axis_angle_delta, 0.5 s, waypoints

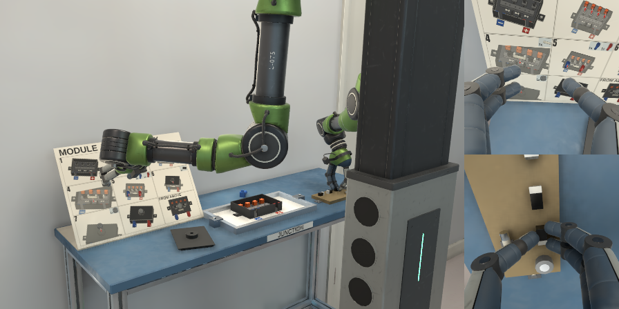R 440 -447 889, 5 0 -100, 100 0 5, 6, tips 0 -11 144, 12 12 146, -12 11 146. L 502 401 1060, 82 -3 -58, -3 -100 0, 50, tips 0 34 146, 12 -33 146, -12 -33 147. Base. Camera -689 898 1434, 78 -58 -24, -60 -80 0

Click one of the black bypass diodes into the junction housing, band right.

right position: 0.0 0.0 1.8; rotation: -0.55 -0.84 0.00 1.7; gripper: 0.0; thumb: 0.0 1.9 -0.9; index: 0.0 -1.5 -0.7; middle: 0.0 -1.6 -0.7
left position: 0.0 0.0 0.0; rotation: -0.53 -0.85 0.04 0.1; gripper: 5.0; thumb: 0.0 0.0 0.0; index: 0.0 0.0 0.0; middle: 0.0 0.0 0.0
base: 0.0 0.0 0.0
